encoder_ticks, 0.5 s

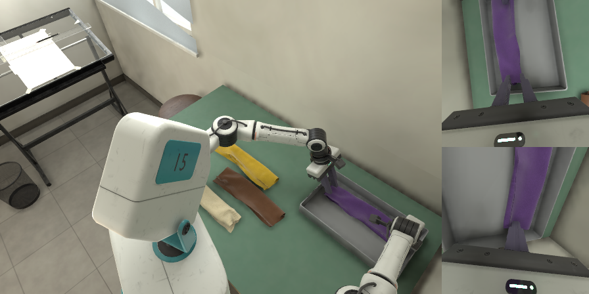R joints 90 13 -111 36 -84 53 -78, 756 -205 25, 46 0 -89, 86 25 44, 0. L joints 93 16 -97 55 99 -65 -37, 665 66 77, 26 -28 -93, -94 -28 -18, 26. Torso joints 273. Base. Camera 92 -300 1025, 24 61 -76, 89 -44 -7
3077,2198,780,2462,1087,2648,1159,0,3107,2234,946,2679,3177,1311,1623,26,273,0,0,2048

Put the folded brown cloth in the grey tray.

3108,2208,781,2492,1092,2690,1168,3,3107,2234,946,2680,3177,1311,1624,26,273,0,0,2048
